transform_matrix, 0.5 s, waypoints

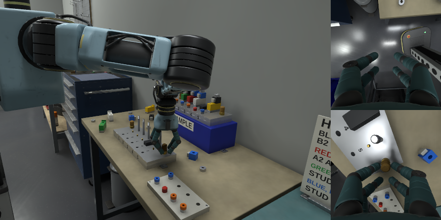R 403 -212 913, 0 0 -100, 82 -57 0, 21, tips 18 -18 131, 19 19 131, -19 14 129, -19 -14 129. L 246 450 1030, 0 0 -100, -25 -97 0, 32, tips 19 24 131, 19 -24 131, -19 -24 131, -19 24 131. Base. Camera -93 -752 1288, 64 71 -30, 74 -67 2
right matrix: 0.565 0.825 -0.001 0.403 0.825 -0.565 0.002 -0.212 0.001 -0.002 -1.000 0.913; gripper: 0.021; thumb: 0.018 -0.018 0.131; index: 0.019 0.019 0.131; middle: -0.019 0.014 0.129; ring: -0.019 -0.014 0.129
left matrix: 0.968 -0.252 0.000 0.246 -0.252 -0.968 0.001 0.450 -0.001 -0.001 -1.000 1.030; gripper: 0.032; thumb: 0.019 0.024 0.131; index: 0.019 -0.024 0.131; middle: -0.019 -0.024 0.131; ring: -0.019 0.024 0.131
base: 0.000 0.000 0.000

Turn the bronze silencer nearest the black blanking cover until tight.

right matrix: -0.562 0.827 -0.005 0.424 0.827 0.562 -0.001 -0.213 0.002 -0.004 -1.000 0.913; gripper: 0.012; thumb: 0.018 -0.014 0.131; index: 0.019 0.014 0.131; middle: -0.019 0.014 0.131; ring: -0.019 -0.013 0.131
left matrix: 0.968 -0.252 0.000 0.246 -0.252 -0.968 0.000 0.450 0.000 0.000 -1.000 1.030; index: 0.019 -0.023 0.131
